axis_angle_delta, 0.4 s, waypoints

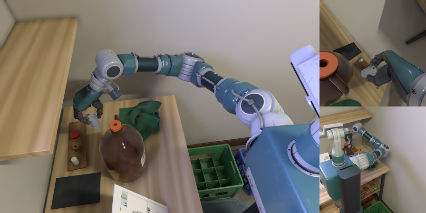R 563 -314 1005, 2 0 -100, 93 37 1, 25, tips 15 25 124, 24 64 125, 6 65 125, -10 42 56, -22 41 51. Base. Camera 353 155 1620, -4 -63 -78, -100 9 -1

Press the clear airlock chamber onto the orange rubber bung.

position: -6.8 -0.8 13.0; rotation: 0.01 0.10 0.99 5.8; gripper: 1.1; thumb: 0.3 3.0 -1.0; index: -0.2 -1.5 -0.5; middle: 0.0 -1.3 -0.5; ring: 0.0 0.0 0.0; little: 0.0 0.0 0.0
base: 0.0 0.0 0.0
